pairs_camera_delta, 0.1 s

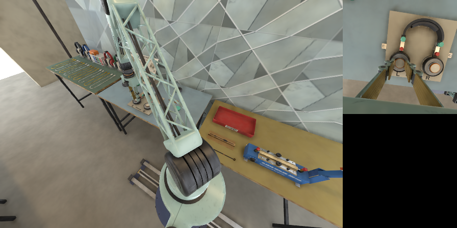R -341 -154 1100, 0 66 75, 86 39 -34, 39. Base. Camera 792, 0 -66 -75

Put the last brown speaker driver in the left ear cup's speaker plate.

position x=+0 y=+0 z=+0 grip=+15 | base forward=+0 left=+0 turn_left=+0.0
